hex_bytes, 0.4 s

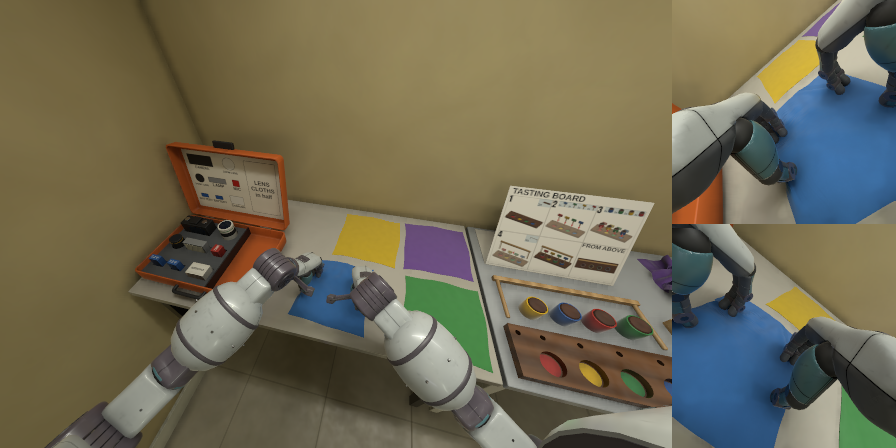R 76 703 366, 0 100 0, 10 0 100, 56, tips 21 19 154, 30 93 155, 6 98 154. L -87 703 416, -1 100 0, -43 0 -90, 51, tips 22 -24 153, 29 -97 155, 6 -93 155. Base. Head -5 45. Camera 1524, 0 71 71, 100 0 0

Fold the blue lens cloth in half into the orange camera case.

8008087FE800800800D288129227BD80173F7DB7FC78D7EC80080080B8008008009DE8017D77FA8008008008018177FB800800800800800
